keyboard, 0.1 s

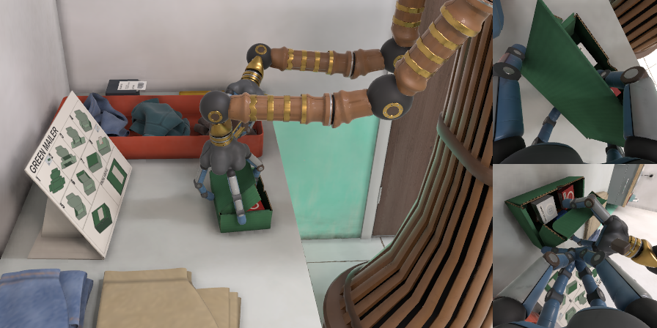R -29 804 1430, -30 53 -79, -63 -73 -25, 0, tips 0 -9 180, 11 0 180, 1 10 181, -10 1 181. L -24 908 1315, 13 98 17, 96 -17 24, 97, tips 0 60 178, 119 0 175, -1 -57 179, -120 -1 175. Base. Camera 976, 1 53 85, 100 -2 0

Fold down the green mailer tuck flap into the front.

L> x14 index 3 0 -3 ring -4 0 -1
